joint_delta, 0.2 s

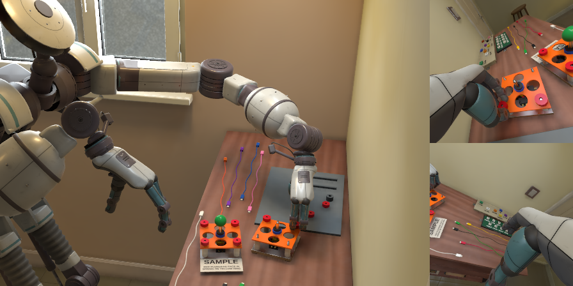R joints 83 65 -30 126 -113 98 -135, 618 -331 319, 0 0 -100, 100 0 0, 119, tips 21 -14 152, 30 130 154, 6 130 155. L joints 110 38 -94 71 114 -52 -44, 875 145 72, 1 -2 -100, -38 92 -2, 13, tips 24 -40 153, 35 -74 155, 8 -72 154. Torso joints 465. Base. Camera 1216 -1279 1059, -35 82 -45, 92 40 1

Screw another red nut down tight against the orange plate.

L500500501499502497495501t500500500i500499500m500499500
